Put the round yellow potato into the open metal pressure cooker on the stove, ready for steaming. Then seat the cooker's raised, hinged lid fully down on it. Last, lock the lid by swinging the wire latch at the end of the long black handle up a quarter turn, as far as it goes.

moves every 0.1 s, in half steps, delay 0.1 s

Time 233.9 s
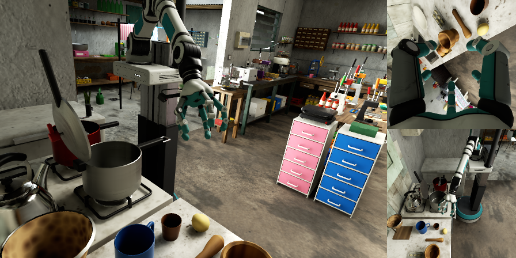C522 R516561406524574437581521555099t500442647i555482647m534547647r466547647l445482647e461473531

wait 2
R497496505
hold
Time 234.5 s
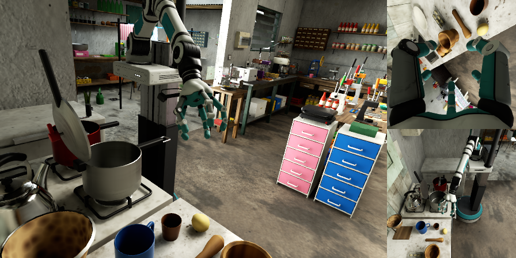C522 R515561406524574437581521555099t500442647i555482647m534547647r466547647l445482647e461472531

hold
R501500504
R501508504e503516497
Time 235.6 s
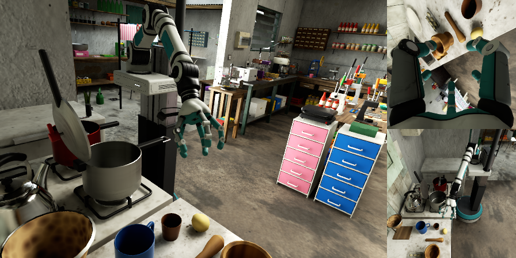C522 R515577406524574437581521555099t500442647i555482647m534547647r466547647l445482647e461486530

R500538503e503550497
R500542503e503552497
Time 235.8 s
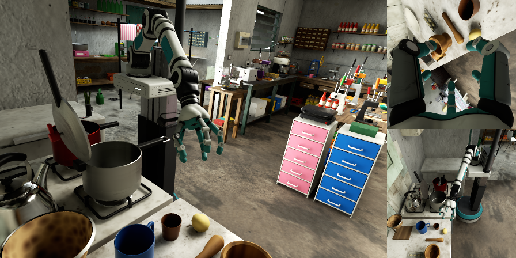C522 R515581406524574437581521555099t500442647i555482647m534547647r466547647l445482647e461490531

R500544503e503552497
R499542501e503550497
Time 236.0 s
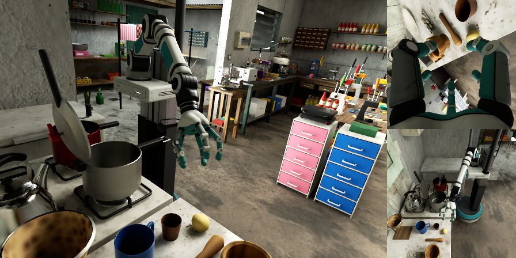C522 R516586406524574437581521555099t500442647i555482647m534547647r466547647l445482647e461495530

R500538503e503546497
R498534504e503544497
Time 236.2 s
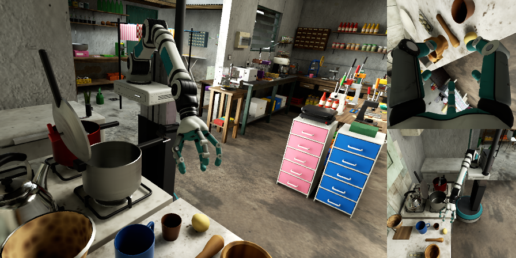C522 R515591406524574437581521555099t500442647i555482647m534547647r466547647l445482647e461500530

R498534504e501544499
R500538503e503546497
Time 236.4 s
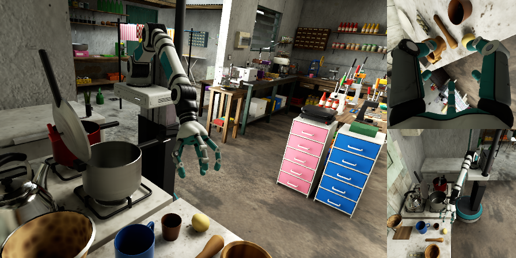C522 R515595406524574437581521555099t500442647i555482647m534547647r466547647l445482647e461504530

R500536503e503544497
R500532503e501542499
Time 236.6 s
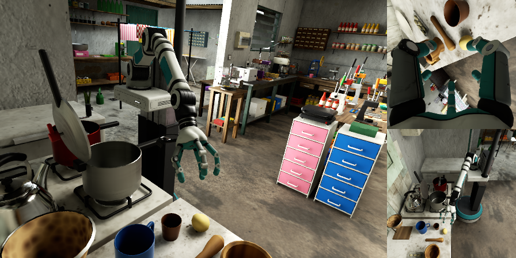C522 R516599406524574437581521555099t500442647i555482647m534547647r466547647l445482647e461508530

R498532504e501544499
R500540503e503548497
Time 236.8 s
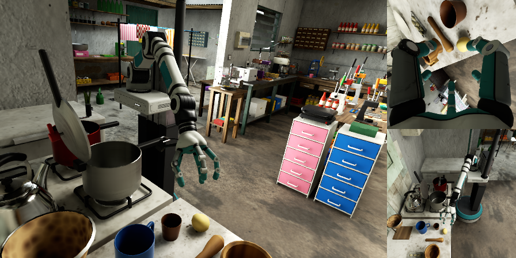C522 R516603406524574437581521555099t500442647i555482647m534547647r466547647l445482647e461512530

R500540503e503548497
R499538501e503546497
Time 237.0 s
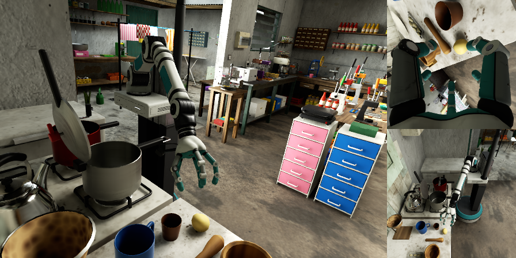C522 R516608406524574437581521555099t500442647i555482647m534547647r466547647l445482647e461517530

R497534503e501544499
R498534504e501544499
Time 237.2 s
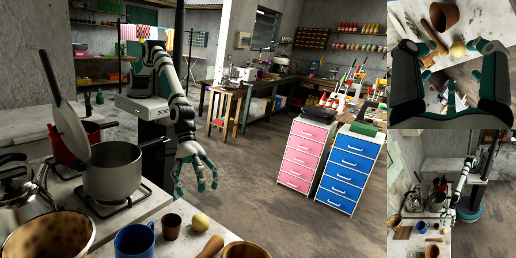C522 R515612406524574437581521555099t500442647i555482647m534547647r466547647l445482647e461521530

R500530503e503544500
R500522503e503538500
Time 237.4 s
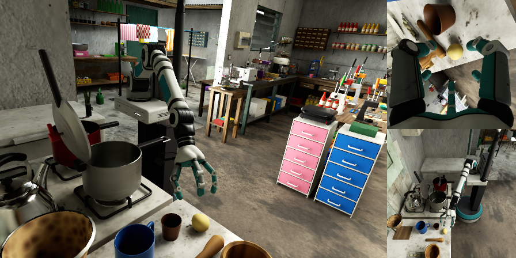C522 R515616406524574437581521555099t500442647i555482647m534547647r466547647l445482647e461525531

R500512503e501524499
hold
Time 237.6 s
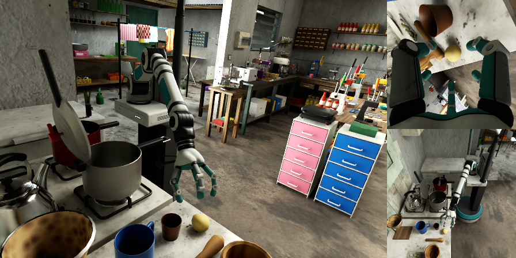C522 R515618406524574437581521555099t500442647i555482647m534547647r466547647l445482647e461529531

hold
hold
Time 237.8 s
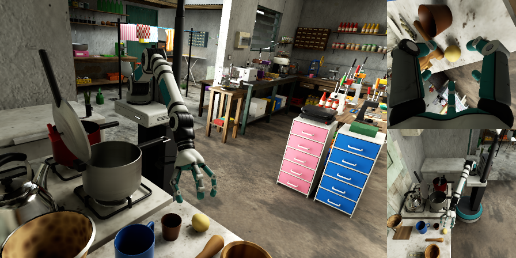C522 R515618406524574437581521555099t500442647i555482647m534547647r466547647l445482647e461530531

hold
hold
R502504496t500503500i497501500m499498500r502498500l503501500
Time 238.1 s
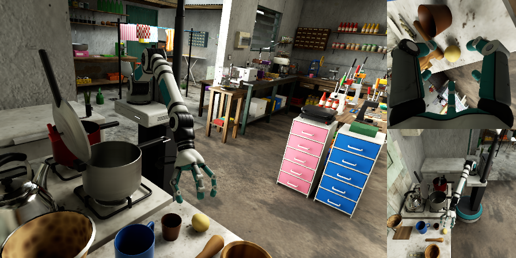C522 R515618406524574437581521555099t500442647i555482647m534547647r466547647l445482647e461530531

R505510490501500501500t500505500i495501500m497496500r503496500l505502500
R510518484505500503500
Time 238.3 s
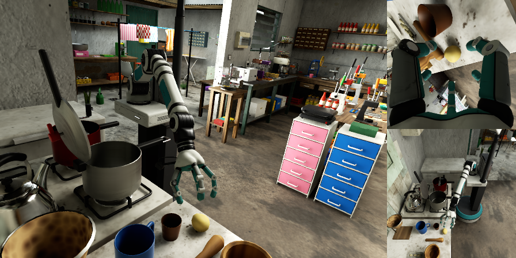C522 R516619406524574437581521555097t500443647i554483647m534546647r467546647l446482647e461530530

R513520475507500502500t500505500i495501500m497496500r503496500l505502500
R513524472507500502500t500505500i495502500m497496500r503496500l505502500
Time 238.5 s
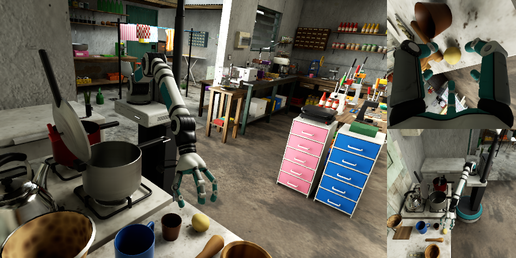C522 R517621403523576439580520556091t500447647i551483647m532544647r469543647l449484647e462534529

R512524474505500503500t500505500i495502500m497496500r503496500l505501500
R511520479505500503500t500505500i495502500m497496500r503496500l505501500
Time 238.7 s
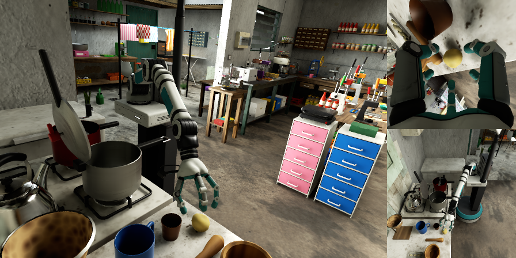C522 R518624400523578441580519556085t500450647i548484647m530542647r470541647l452485647e463541526

R511518482504500502500t500506500i495502500m497496500r503495500l505502500
R510514484504500502500t500506500i495501500m497496500r503495500l505502500
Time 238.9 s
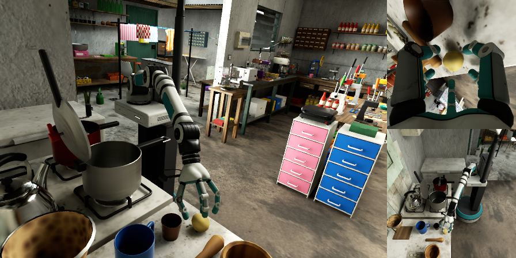C522 R520627397522579443580519557080t500453647i546485647m529540647r472539647l455485647e464548523

R506512489t500506500i495501500m497496500r503495500l505502500
R505506493t500506500i495502500m497496500r504495500l505502500
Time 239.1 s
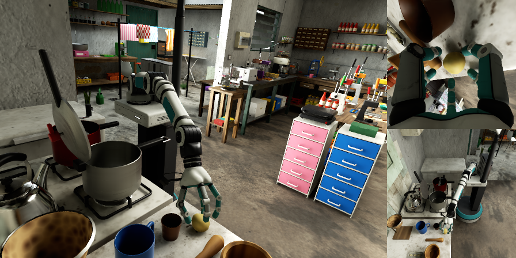C522 R521629395521580444580519557073t500457647i543486647m527537647r474536647l458486647e465554522

R503504497500500500500t500506500i495502500m497496500r504495500l505502500
R501502499t500506500i495502500m497496500r504495500l505502500
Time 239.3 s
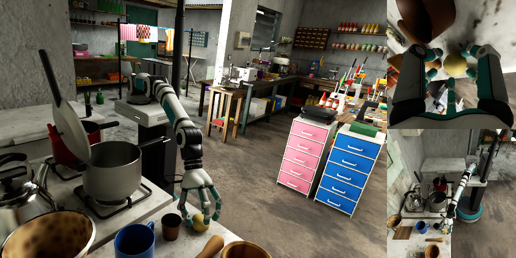C522 R521629394521580444580519557066t500460647i540487647m525535647r476533647l461487647e465558521

R500502500t500506500i495502500m497496500r504495500l505501500
R499502501t500506500i495502500m497496500r504495500l505501500
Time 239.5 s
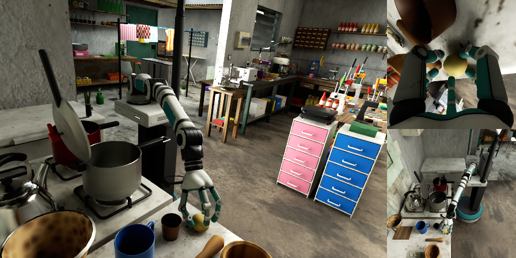C522 R521630394521581445580519557059t500464647i537488647m524533647r478530647l463488647e466561520

R500502503t500506500i495502500m497496500r504495500l505501500
R498504504t500506500i495501500m497496500r503495500l505502500
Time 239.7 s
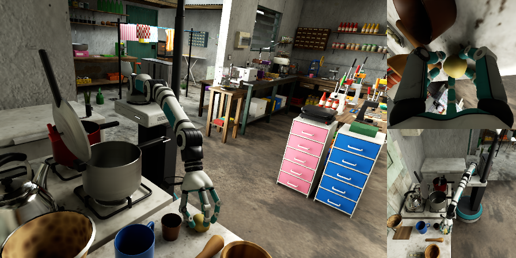C522 R521631394521581445580519557053t500468647i535489647m522530647r480527647l466489647e466563520

R500504506t500506500i499500500m497496500r501499500l505502500
R498504504t500506500m501500500r501500499l505502500
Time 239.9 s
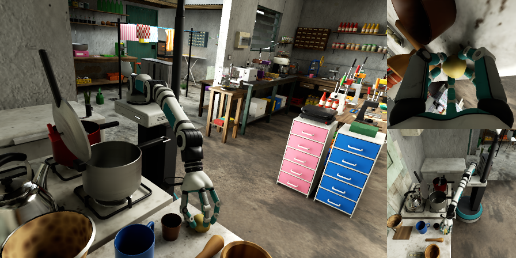C522 R522631394521580444580519557048t500472647i533489647m520529647r480526648l469490647e466563520

R498506504t500506500m501501500l505502500
Rt500500499l505502500
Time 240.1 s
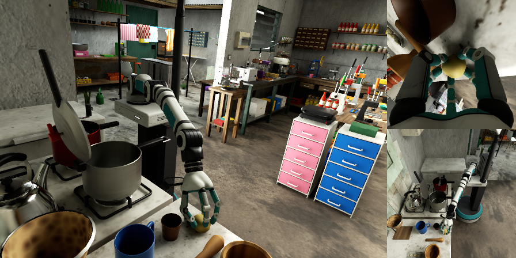C522 R522631394521580444580519557046t500474647i533489647m520528647r480526647l472491647e466564520

Rl505502500
Rl506502500
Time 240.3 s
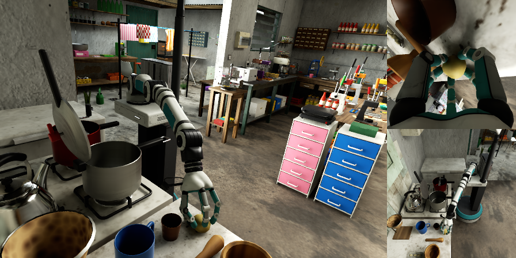C522 R521631393521580444580519557047t500474647i532489647m520529646r479527647l475492647e466564520

Rt500502499i499501499m501499500l502500499
Rt500508497i491504496m495492497r507492496l509503495
Rt500514494i482507493m490485493r512485492l517505490
Rt500517492i477508490m487481490r515481489l523507487
